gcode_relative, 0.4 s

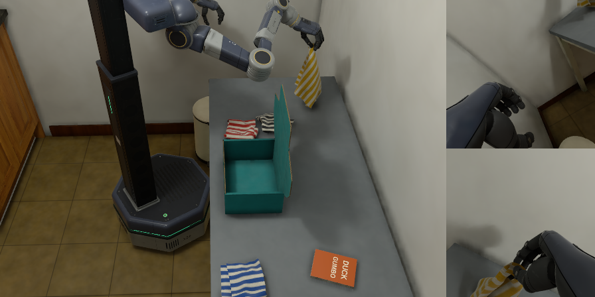R 611 -331 1063, 19 -14 -97, 78 -59 23, 0, tips 16 44 122, 21 58 125, 4 58 124, -13 55 122, -28 57 109. L 488 251 942, 12 -7 -99, -86 49 -14, 43, tips 15 -18 124, 21 -76 125, 4 -76 125, -12 -76 122, -27 -78 109. Base. Camera -577 -1520 2044, 39 61 -69, 84 -54 0

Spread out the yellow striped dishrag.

T1 G91 G1 X-10.8 Y25.0 Z37.9 A-1.6 B-2.4 C10.8 S0.5
T2 G91 G1 X0.0 Y0.0 Z0.0 A0.0 B0.0 C0.0 S42.7
